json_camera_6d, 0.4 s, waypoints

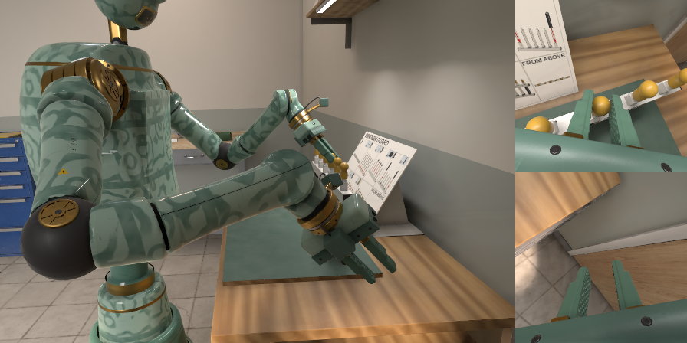R 190 154 563, 70 68 20, 69 -58 -43, 28. L 211 -41 1011, 63 76 -14, -46 22 -86, 20. Base. Camera 455, -3 -97 -23
{"right": {"position": [0.190, 0.154, 0.563], "rotation": [0.177, -0.444, 0.878, 0.688, -0.582, -0.433], "gripper": 0.028}, "left": {"position": [0.211, -0.041, 1.011], "rotation": [0.623, -0.608, -0.491, -0.461, 0.222, -0.859], "gripper": 0.020}, "base": [0.000, 0.000, 0.000]}

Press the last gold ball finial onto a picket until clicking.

{"right": {"position": [0.191, 0.154, 0.563], "rotation": [0.177, -0.444, 0.879, 0.689, -0.582, -0.433], "gripper": 0.028}, "left": {"position": [0.211, -0.043, 1.011], "rotation": [0.634, -0.596, -0.493, -0.461, 0.221, -0.860], "gripper": 0.000}, "base": [0.000, 0.000, 0.000]}
